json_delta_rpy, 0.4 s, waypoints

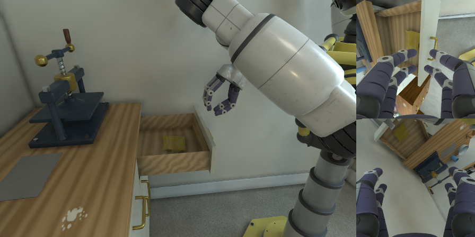R 654 87 1360, 39 41 -82, -20 91 36, 202, tips 29 -117 235, 29 116 235, -29 116 235, -29 -116 235. L 563 82 916, 40 40 -83, -58 -59 -56, 39, tips 29 56 235, 29 -9 235, -29 -9 235, -29 43 235. Camera 82 948 1350, 56 -69 -46, -78 -62 -1

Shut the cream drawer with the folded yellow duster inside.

{"right": {"position": {"x": 0.0, "y": -0.4, "z": 0.1}, "rotation": {"roll": 0.2, "pitch": -0.1, "yaw": 0.0}, "thumb": {"thumb_x": 0.0, "thumb_y": 0.1, "thumb_z": 0.0}, "index": {"index_x": 0.0, "index_y": -0.1, "index_z": 0.1}, "middle": {"middle_x": 0.0, "middle_y": -0.1, "middle_z": 0.1}, "ring": {"ring_x": 0.0, "ring_y": 0.1, "ring_z": 0.0}}, "left": {"position": {"x": -53.2, "y": -47.8, "z": -64.6}, "rotation": {"roll": 6.3, "pitch": -6.1, "yaw": -0.6}, "grip": 0.15, "thumb": {"thumb_x": 0.0, "thumb_y": -9.6, "thumb_z": 0.1}, "index": {"index_x": 0.0, "index_y": 0.1, "index_z": 0.0}, "middle": {"middle_x": 0.0, "middle_y": -0.5, "middle_z": 0.0}, "ring": {"ring_x": 0.0, "ring_y": -9.5, "ring_z": 0.0}}}
